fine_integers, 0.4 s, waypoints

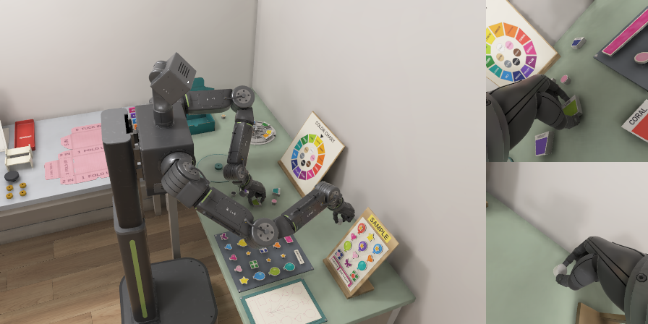R 669 -247 64, 0 0 -100, 100 0 0, 9, tips 13 23 104, 13 52 105, 5 38 53, -8 36 47, -19 35 43. L 400 -30 13, 0 0 -100, -100 -8 0, 18, tips 13 -17 105, 13 -59 106, 5 -36 62, -8 -34 55, -18 -32 50. Base. Camera -49 -1219 1265, 24 74 -64, 96 -27 5
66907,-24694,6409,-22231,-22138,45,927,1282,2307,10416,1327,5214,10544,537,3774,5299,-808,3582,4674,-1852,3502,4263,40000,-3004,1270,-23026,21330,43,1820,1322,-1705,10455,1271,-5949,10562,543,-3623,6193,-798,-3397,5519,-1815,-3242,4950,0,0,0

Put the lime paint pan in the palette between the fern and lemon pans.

66920,-24680,6400,-22239,-22145,64,0,1362,3508,10114,1497,4087,10206,534,3781,5298,-814,3595,4653,-1808,3427,4315,39989,-3008,1247,-23029,21331,49,240,1370,-2815,10263,1368,-4752,10268,543,-3623,5893,-798,-3397,5220,-1715,-3342,4750,-5,5,0
